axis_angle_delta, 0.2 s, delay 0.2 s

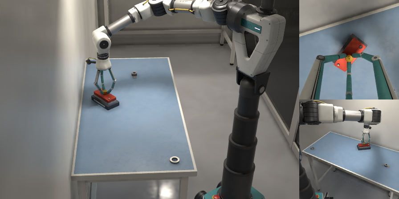R 452 -616 919, -1 0 -100, -97 -25 1, 21, tips 0 -17 199, 15 9 199, -14 8 200. Base. Camera 1415 1201 2113, -49 -70 -52, -83 56 1

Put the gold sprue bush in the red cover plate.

position: 0.0 0.0 -0.7; rotation: -0.61 -0.38 -0.69 0.1; gripper: 0.6; thumb: 0.0 0.8 -0.2; index: -0.9 -0.7 -0.4; middle: 1.0 -0.7 -0.4
base: 0.0 0.0 0.0
